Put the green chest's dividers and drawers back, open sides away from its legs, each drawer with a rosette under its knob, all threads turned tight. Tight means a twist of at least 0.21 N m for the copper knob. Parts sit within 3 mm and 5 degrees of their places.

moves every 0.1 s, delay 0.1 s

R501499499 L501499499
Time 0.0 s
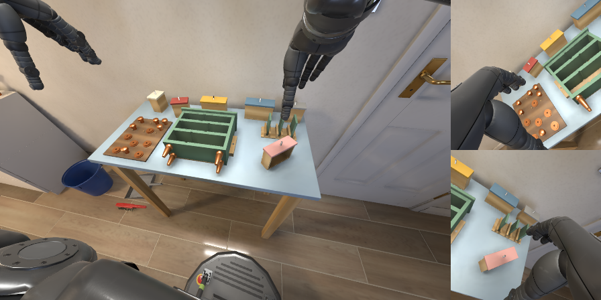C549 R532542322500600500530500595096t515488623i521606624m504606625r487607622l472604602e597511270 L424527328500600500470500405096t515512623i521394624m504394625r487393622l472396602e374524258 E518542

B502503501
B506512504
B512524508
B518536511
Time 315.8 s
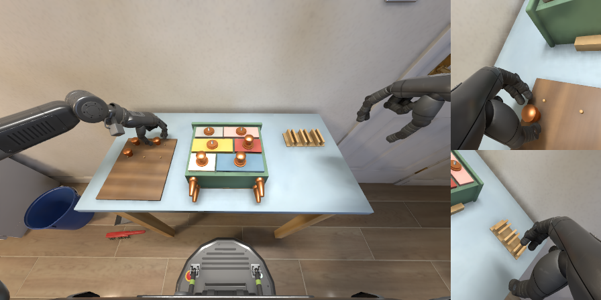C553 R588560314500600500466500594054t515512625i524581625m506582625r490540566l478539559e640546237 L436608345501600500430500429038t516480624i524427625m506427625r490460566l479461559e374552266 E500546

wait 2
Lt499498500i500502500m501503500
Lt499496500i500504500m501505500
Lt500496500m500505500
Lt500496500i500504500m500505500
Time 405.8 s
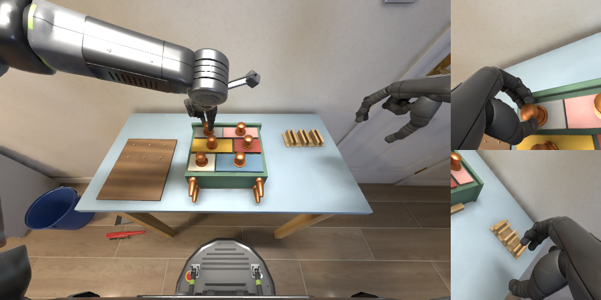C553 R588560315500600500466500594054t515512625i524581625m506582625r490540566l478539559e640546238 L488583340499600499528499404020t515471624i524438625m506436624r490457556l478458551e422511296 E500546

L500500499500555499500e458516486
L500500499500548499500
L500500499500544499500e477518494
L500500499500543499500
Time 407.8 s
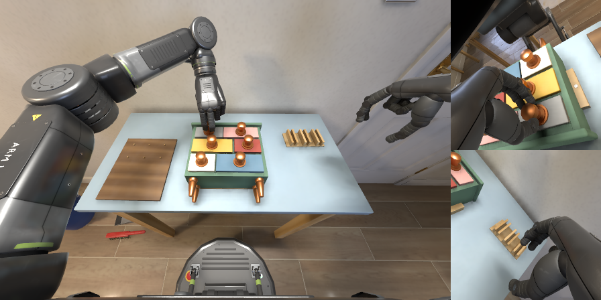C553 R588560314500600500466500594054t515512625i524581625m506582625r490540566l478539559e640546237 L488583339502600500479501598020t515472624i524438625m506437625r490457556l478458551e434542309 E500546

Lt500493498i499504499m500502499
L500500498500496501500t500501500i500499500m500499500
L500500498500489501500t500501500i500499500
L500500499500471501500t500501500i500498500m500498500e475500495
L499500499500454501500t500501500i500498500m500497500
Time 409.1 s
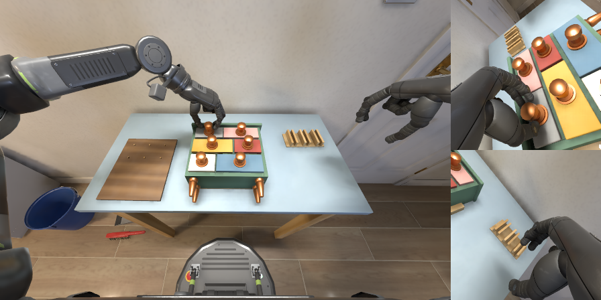C553 R588560315500600500466500594054t515512625i524581625m506582625r490540566l478539559e640546237 L488584340499600499402499480030t515476624i524431625m506432625r490460560l478461555e401532294 E500546

L499499499500460499500r500500502
L500499499500461499500r500500502l500500502e513464491
L499499499500461500500r500500502l500500502e517473497
L499499499500461500500r500500502e514490504
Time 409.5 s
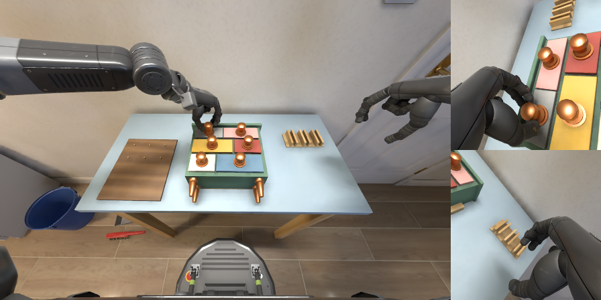C553 R588560315500600500466500594054t515512625i524581625m506582625r490540566l478539559e640546238 L488584340500600500429500430029t515475624i523431625m506431625r490460564l479461557e402518289 E500546

L499498500500455500500l500500502e517503513
L499499500500448500500
L500499500500443500500
L500498500500442500500l501500500e554484515
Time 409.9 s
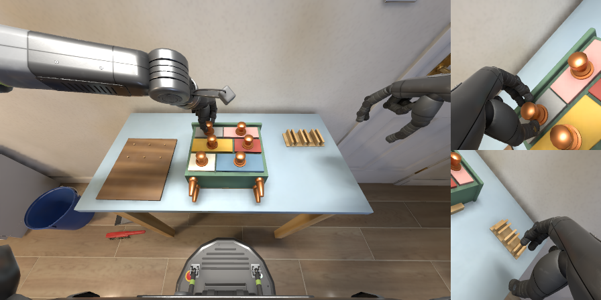C553 R588560314500600500466500594054t515512625i524581625m506582625r490540566l478539559e640546237 L488583340500600499483499401029t515475624i523431625m506431625r490460566l478461559e410515292 E500546

L500499500500441501500
L499499499500441501500e556493512
L499500499500441501500
L499499499500442501500e549501507
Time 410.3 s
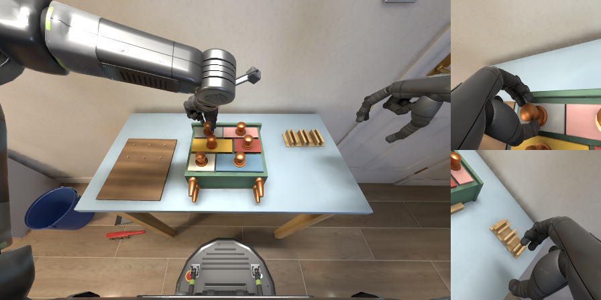C553 R588560315500600500466500594054t515512625i524581625m506582625r490540566l478539559e640546238 L488583340500600500561500421029t515475624i523431625m506431625r490460566l479461559e430511298 E500546

L499500498499456500500
L499498498500477500500
L499499499
L499499499
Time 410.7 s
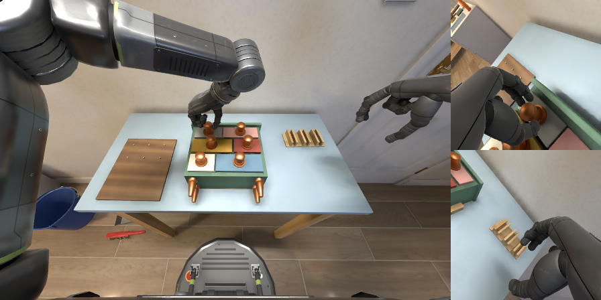C553 R587560315500600500466500594054t515512625i524581625m506582625r490540566l478539559e639546237 L487583340500600500595500469029t515475624i523431625m506431625r490460566l479461559e443512301 E500546

hold
hold
hold
hold
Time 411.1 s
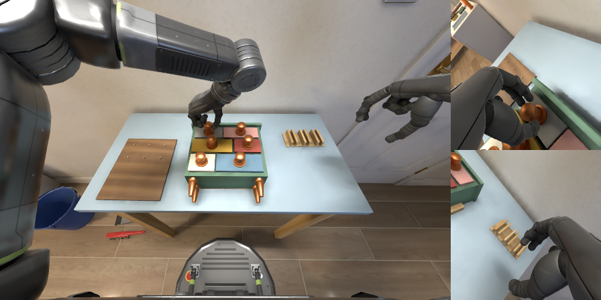C553 R588560315500600500466500594054t515512625i524581625m506582625r490540566l478539559e640546238 L488583340500600500595500470029t515475624i523431625m506431625r490460566l479461559e444512301 E500546

hold
Lt500497500i500504500m501502500
Lt500495500i500505500m501504500
L500498499500501500500i500505500
Lt500501500i500505500m500504500
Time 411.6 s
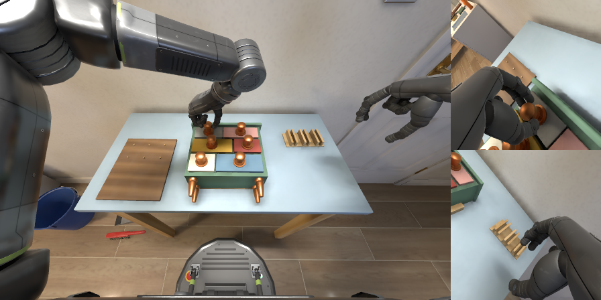C553 R588560315500600500466500594054t515512625i524581625m506582625r490540566l478539559e640546238 L488583340500600500595500469024t515473624i523435626m507433625r490460566l479461559e444512301 E500546

L499499499500503500500t500497499i500502499m499501500
L499499499500507500500t501489497i499506498m499504498r500500498l500500498
L500499499500517499500t502481495i499508497m499507497r500500497
L499499499500528499500t501480494i499510497m500508497r500500497l501500497e483493495
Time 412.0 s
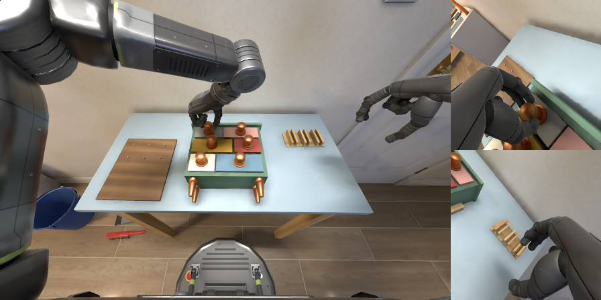C553 R588560315500600500466500594054t515512625i524581625m506582625r490540566l478539559e640546237 L488583340500600500593500462021t516472624i524436625m506435625r490460565l479461558e443511301 E500546

L498499499500543499500i499511497m500508497r500500497
L498499499500554500500m500509497r500500497l501499498e458495490
L499499499500560500500i498510497r500500497l500500498
L499499499500561499500r500500497l500500498e444508487
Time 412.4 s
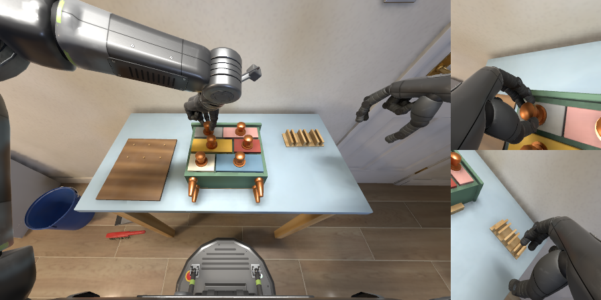C553 R588560315500600500466500594054t515512625i524581625m506582625r490540566l478539559e640546238 L488583340500600499552499414020t516471624i524437625m506435625r490460561l479460555e431509298 E500546

L499499499500559499500
L499499500500558499500m500508497r500499497l500499498e450518486
L499499500500553499500e462515487
L499499500500545499500
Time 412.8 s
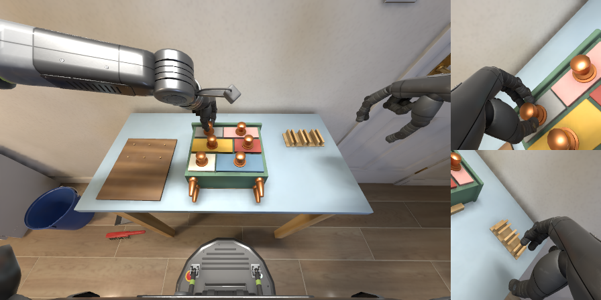C553 R588560315500600500466500594054t515512625i524581625m506582625r490540566l478539559e640546238 L488583340499600499471499404020t516471624i524437625m506435625r490459558l479460553e410514292 E500546

L499499500500541499500r500499499l500499498
L499499500500540499500e483521499
L498499500500539499500
L499499500500539499500t500481494r499499499
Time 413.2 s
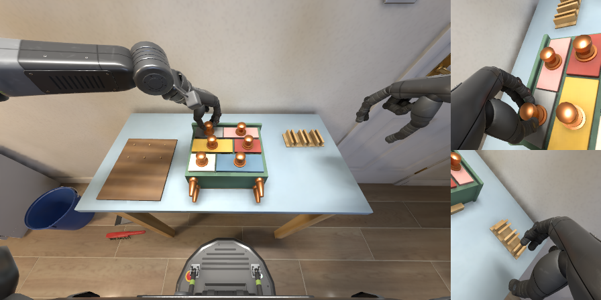C553 R588560315500600500466500594054t515512625i524581625m506582625r490540566l478539559e640547238 L488584340500600499423499436020t516471624i524437625m506435625r490458557l478459551e401522290 E500546

L499500500500542500500e501530512
L499500500501545500500
L500500500501548500500
L500499500500553500500e530522523
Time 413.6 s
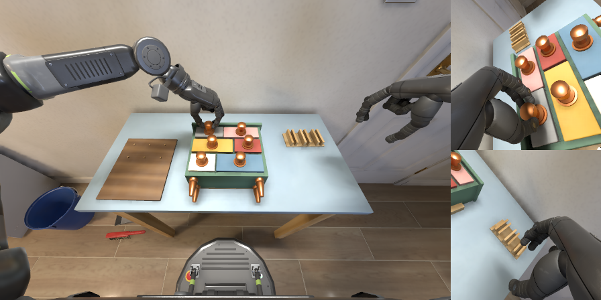C553 R588560315500600500466500594054t515512625i524581625m506582625r490540566l478539559e640546237 L488583340500600500401500490020t516471624i524437625m506435625r490458556l478458551e401533294 E500546

L500500499500559500500
L500500499500563500500e552512526
L500500499500563500500
L501499499500563500500e563500519
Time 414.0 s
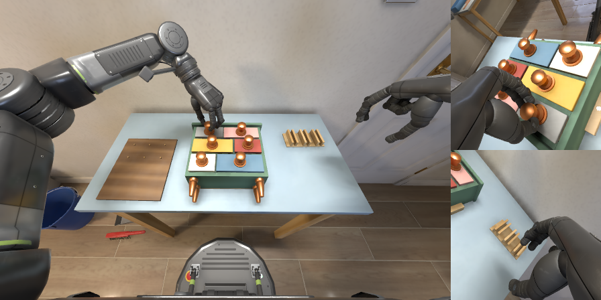C553 R588560315500600500466500594054t515512625i524581625m506582625r490540566l478539559e640546237 L488583340500600500424500565020t516471624i524437625m506435625r490458556l478458551e415541304 E500546

L501499499500557501500t498482494r500499500
L500499498500535501500
L500500498500514501500
hold
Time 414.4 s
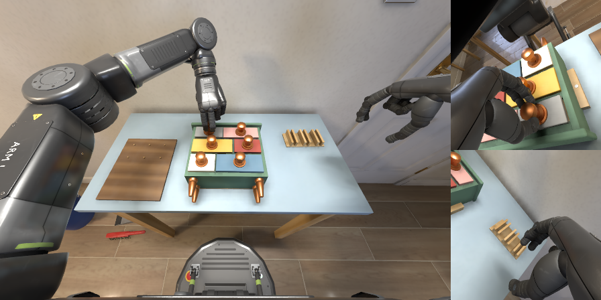C553 R588560314500600500466500594054t515512625i524581625m506582625r490540566l478539559e640546237 L488583340501600499478501598020t516471624i524437625m506436625r490457556l478458551e434541309 E500546

hold
hold
Lt499491498i499505499m500504499
L500499499501499501500t500501500i500499500m500499500
L500499499501496501500
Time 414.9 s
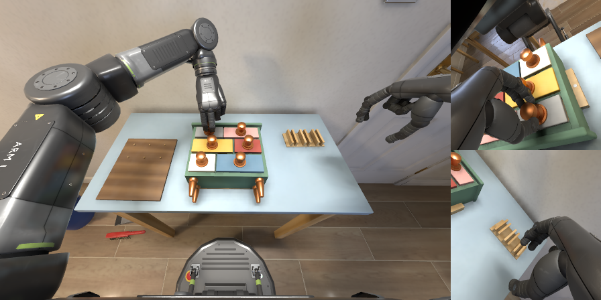C553 R588560314500600500466500594054t515512625i524581625m506582625r490540566l478539559e640546237 L488583340501600499479501598020t516471624i524436625m506435625r490457556l478458551e436541309 E500546

L500499499500490501500t500501500i500498500m500498500
L499500499500472501500t500502500i500498500m500498500e476499496
L498499499500453501500t500502500i500498500m500497500
L497499499500443501500i500498500m500499500e446497485
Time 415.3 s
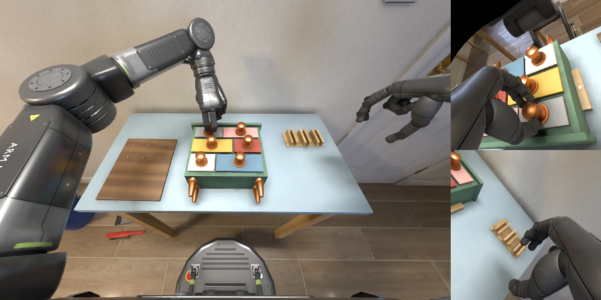C553 R588560314500600500466500594054t515512625i524581625m506582625r490540566l478539559e640546237 L488584340501600499462501592026t516474624i524434626m506433625r490457556l478458551e431541309 E500546

L498498498500441501500
L498498498501441500500t499501500i500498500r500501502l500501501e448489476
L499499499501441500500m500499500r500500504l501502505
L499499499500445500500r500501503l500501504e465477475
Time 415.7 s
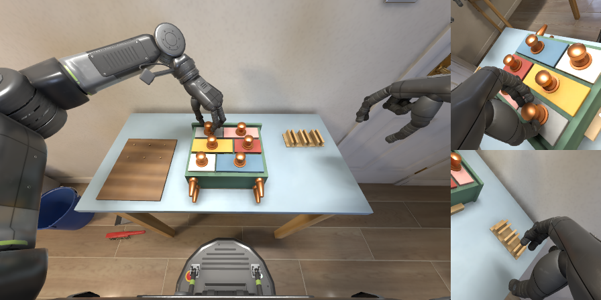C553 R588560314500600500466500594054t515512625i524581625m506582625r490540566l478539559e640546237 L488584340499600499407500537028t516475624i524432626m506432625r490457557l478459551e410539301 E500546

L500498499500449500500r500502506l501502504e477467477
L499498499501453500500l500501504
L499498498501458499500r500500503l501500504e497462483
L499500498500461499500r500500502
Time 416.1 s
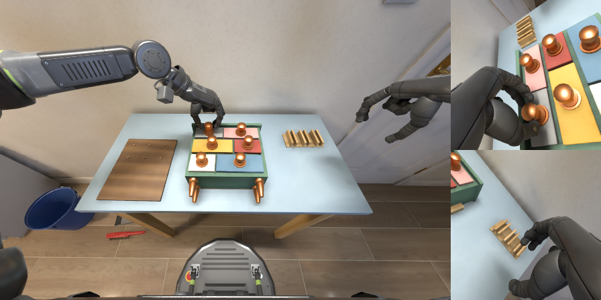C553 R588561315500600500466500594054t515512625i524581625m506582625r490540566l478539559e640546237 L488584341499600500406499465030t515476624i524431626m506431625r490460563l478461557e400528292 E500546

L500499499500462500500r500500502
L500498499500461500500i499500500l500500501e517470495
L499499499500461500500e514488503
L499499500500457500500e517501512
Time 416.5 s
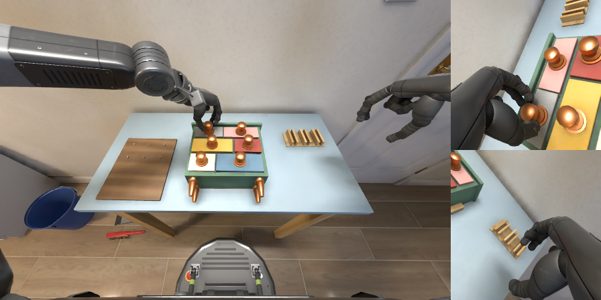C553 R588560314500600500466500594054t515512625i524581625m506582625r490540566l478539559e640546237 L488583340500600499438499422030t515476624i524431626m506431625r490459565l479461559e404513288 E500546

L499499500500450500500
L500499500500444500500
L500498500501441501500
L500499499500441501500e556488513
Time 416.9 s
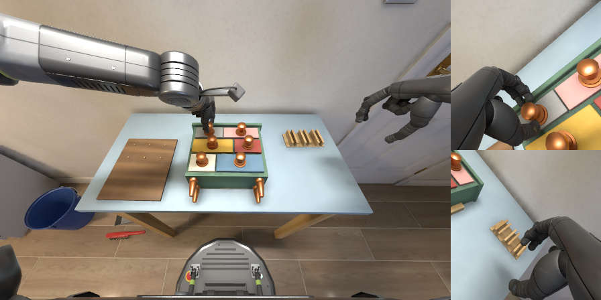C553 R588560315500600500466500594054t515512625i524581625m506582625r490540566l478539559e640546237 L488584340500600499501499400030t515476624i523430626m506431625r490459566l479461560e415511293 E500546

L499499499500441501500
L499499499500441500500e553498509
L499500499499441500500
L499499498499454500500
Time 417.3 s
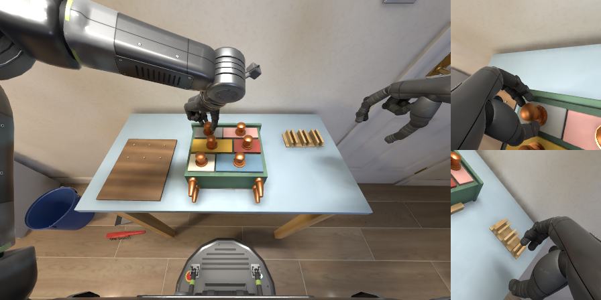C553 R588560315500600500466500594054t515512625i524581625m506582625r490540566l478539559e640546238 L488583340500600500574500433030t515476624i523430626m506431625r490459566l479461560e436509298 E500546

L499500498499476501500
L499499499500493501500
hold
hold
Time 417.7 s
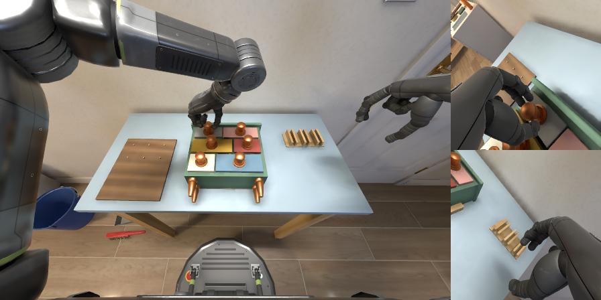C553 R587560315500600500466500594054t515512625i524581625m506582625r490540566l478539559e640546237 L488583340500600499595500470030t515476624i523430626m506431625r490459566l479461560e444511300 E500546

Lt500497500i500504500m500502500
L499500499500501499500t500495500i500506500m500504500
Li500506500m500504500
L499499499500501500500t500496500m500504500
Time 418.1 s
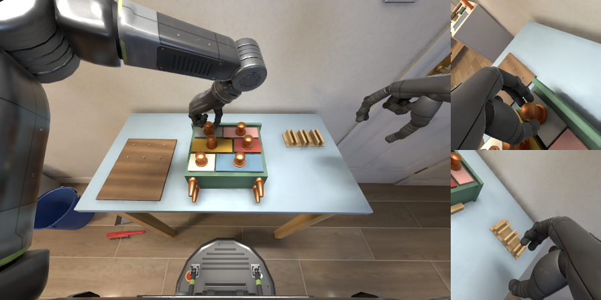C553 R588560315500600500466500594054t515512625i524581625m506582625r490540566l478539559e640546238 L488583340500600499595500469025t515473624i523434626m506433625r490459566l479461560e445511300 E500546

L499499499500503500500t500499500i500502499m501500500
L499499499500508500500t500492498i500505498m500503499r500500499l500500499
L499499499500517500500t501484495i499509497m500506497r500500497l501500497
L499499499500528500500t501480494i498511497m500509497
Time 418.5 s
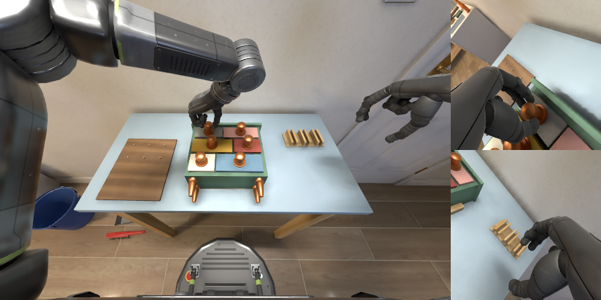C553 R588560315500600500466500594054t515512625i524581625m506582625r490540566l478539559e640546237 L488583340500600499593500465022t516472625i524435626m506434625r490459565l478461559e444511300 E500546

L499499499500542499500t501481494i498511497m500508497r500500497l501499497e470490491
L498499500500554499500t501481494i498512497m500508497r500500497l501500498
L499499499500560499500l500500498
L499499499500561499500r500500497l500500498e443509488
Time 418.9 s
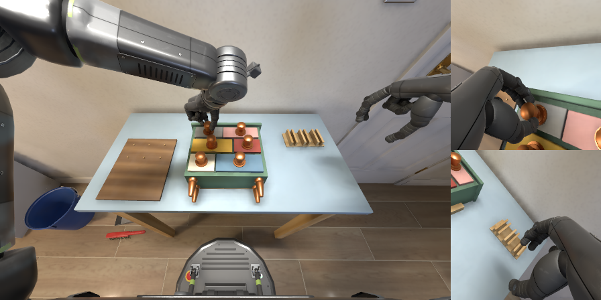C553 R588560315500600500466500594054t515512625i524581625m506582625r490540566l478539559e640546238 L488584340500600499561499421020t516471624i524436625m506436625r490460562l479460556e432508297 E500546

L499499499500561499500
L499499499500558499500r500499497l500499498e449518486
L499499499500552499500e461515487
L499499500500546499500
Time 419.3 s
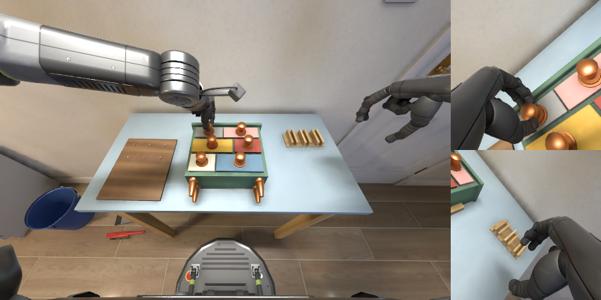C553 R588560315500600500466500594054t515512625i524581625m506582625r490540566l478539559e640546238 L488584340500600499481499402020t516471624i524436626m506436625r490459559l479460553e410514292 E500546

L499499500501542499500r500499498l500499498
L499499500500540499500e483521499
L499499500500538499500
L500499500500538500500r499499499e494526507
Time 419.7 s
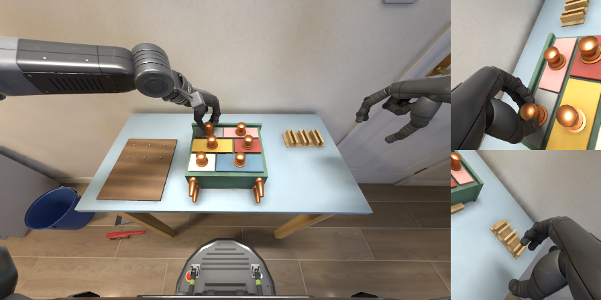C553 R588560315500600500466500594054t515512625i524581625m506582625r490540566l478539559e640546238 L488584340500600499428499431020t516471624i524436626m506436625r490458556l478459551e401521290 E500546

L499500499501540500500
L499499499501544500500
L499499499500548500500e517527519
L500499500500554500500
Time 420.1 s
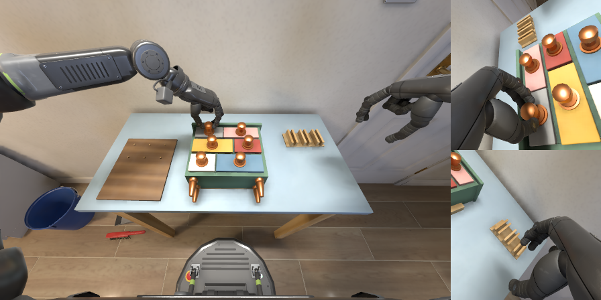C553 R588560315500600500466500594054t515512625i524581625m506582625r490540566l478539559e640546237 L488584340500600500402499480020t516471624i524436626m506436625r490458555l478458551e400533294 E500546

L500499499500558500500e541517526
L500500499500562499500
L499499499500562500500e557506523
L499499499500562500500
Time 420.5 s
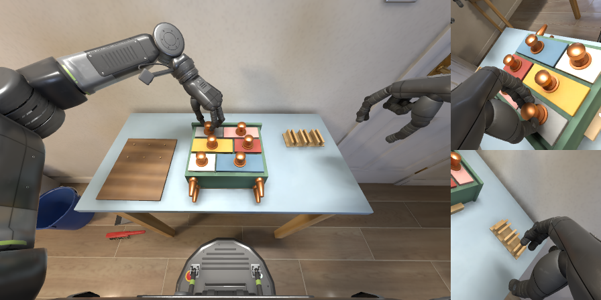C553 R588560314500600500466500594054t515512625i524581625m506582625r490540566l478539559e640546237 L488583340500600499417500555020t516471624i524436626m506436625r490458555l478458551e415540303 E500546

L500499499500558501500e558497512
L500499498500538501500
L499499498501516501500
L498500499
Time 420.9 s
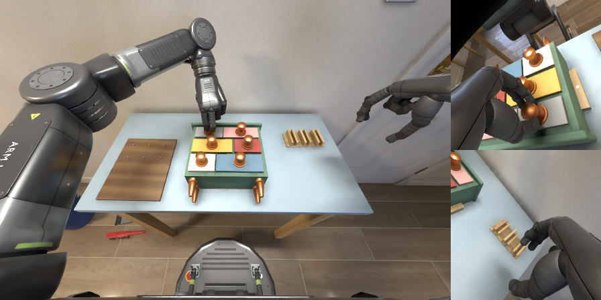C553 R588560314500600500466500594054t515512625i524581625m506582625r490540566l478539559e640546237 L488583340501600499477501597020t516471624i524436626m506436625r490458555l478458551e435541309 E500546

hold
hold
Lt500490498i499506499m500504499
Lt499500500i500501500m500501500
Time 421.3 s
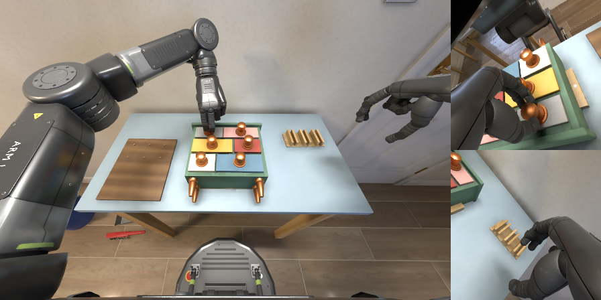C553 R588560314500600500466500594054t515512625i524581625m506582625r490540566l478539559e640546237 L488584340500600499479501598020t516471624i524436626m506436625r490458555l478458551e435541309 E500546

L499499499500496500500t500501500i500499500m500499500
L499499499500489500500t500501500i500498500m500498500
L499499499500471500500t500501500i500498500m500497500
L498499499500454500500t500502500i500497500m500497500e457499491
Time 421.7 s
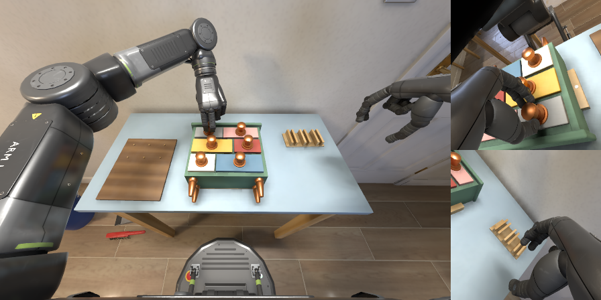C553 R588560314500600500466500594054t515512625i524581625m506582625r490540566l478539559e640546237 L488584340500600499473501596024t516473625i524434626m506434625r490458555l478458551e434541309 E500546

L497499499500444500500t500503500
L498498499500441500500e445494480
L499498499500441500500t500501500i500498500r500500503l500501503
L499498499501441500500i500499499r500501504e455483474
